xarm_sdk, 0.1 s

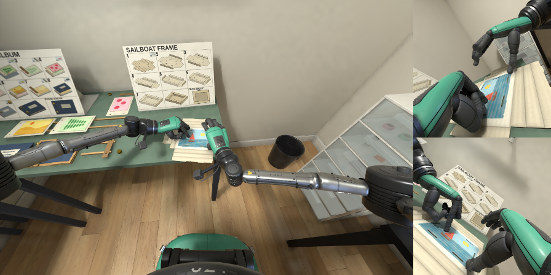R 525 6 51, 68 24 -69, 66 21 72, 83, tips 18 -2 125, 21 96 126, 4 96 125, -12 97 122, -27 94 108. L 553 96 11, 11 -53 -84, -34 77 -53, 0, tips 21 -44 80, 17 -50 125, 6 -44 74, -10 -40 66, -23 -39 59. Base. Head 1 41. Camera 155 1 490, 63 1 -77, 1 -100 0
right.set_servo_cartesian([525.0, 5.6, 51.0, 133.6, -0.6, 108.4])
right.set_gripper_position(736)
right.move_thumb(17.6, -1.9, 124.8)
right.move_index(21.0, 96.1, 125.7)
right.move_middle(4.1, 96.3, 125.2)
right.move_ring(-12.4, 97.3, 121.6)
right.move_little(-27.2, 93.6, 107.5)
left.set_servo_cartesian([553.2, 96.1, 10.5, -147.5, -5.3, -159.6])
left.set_gripper_position(0)
left.move_thumb(20.8, -44.5, 80.0)
left.move_index(16.7, -50.5, 125.4)
left.move_middle(6.2, -43.7, 74.4)
left.move_ring(-9.9, -40.0, 66.0)
left.move_little(-22.6, -38.6, 59.4)
base.move(0.0, 0.0, 0.0)
head.move(0.8, 41.0)

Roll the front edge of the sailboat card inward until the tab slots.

right.set_servo_cartesian([519.1, -1.4, 45.5, 134.3, -0.3, 109.3])
right.set_gripper_position(850)
right.move_thumb(11.6, -15.9, 120.8)
right.move_index(20.9, 96.1, 125.8)
right.move_middle(4.1, 96.9, 125.2)
right.move_ring(-12.4, 97.1, 121.7)
right.move_little(-28.0, 96.8, 105.8)
left.set_servo_cartesian([539.6, 95.1, 8.0, -148.9, -6.1, -162.8])
left.move_thumb(20.8, -44.6, 79.8)
left.move_index(16.8, -45.4, 123.3)
left.move_middle(6.4, -43.9, 74.8)
left.move_ring(-9.9, -40.0, 65.9)
left.move_little(-22.6, -38.6, 59.3)
base.move(0.0, -0.1, 0.0)
